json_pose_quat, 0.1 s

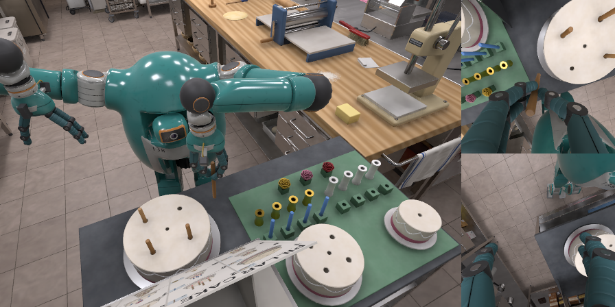R 261 -278 297, 0 0 -100, 0 100 0, 126, tips 0 -75 146, 12 74 147, -12 74 147. L 375 139 241, 1 4 -100, -10 -99 -4, 0, tips 0 7 146, 12 -9 147, -12 -9 147. Base. Camera 854 168 786, -71 4 -71, 8 100 -2
{"right": {"position": [0.261, -0.278, 0.297], "rotation": [0.001, 0.000, 1.000, 0.000], "gripper": 0.126, "thumb": [0.000, -0.075, 0.146], "index": [0.012, 0.074, 0.147], "middle": [-0.012, 0.074, 0.147]}, "left": {"position": [0.375, 0.139, 0.241], "rotation": [0.020, -0.999, 0.050, -0.002], "gripper": 0.000, "thumb": [0.000, 0.007, 0.146], "index": [0.012, -0.009, 0.147], "middle": [-0.012, -0.009, 0.147]}, "base": [0.000, 0.000, 0.000]}

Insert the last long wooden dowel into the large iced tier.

{"left": {"position": [0.379, 0.087, 0.239], "rotation": [0.015, -0.999, 0.050, -0.004], "thumb": [0.000, 0.003, 0.144], "index": [0.012, -0.006, 0.146], "middle": [-0.012, -0.006, 0.146]}}
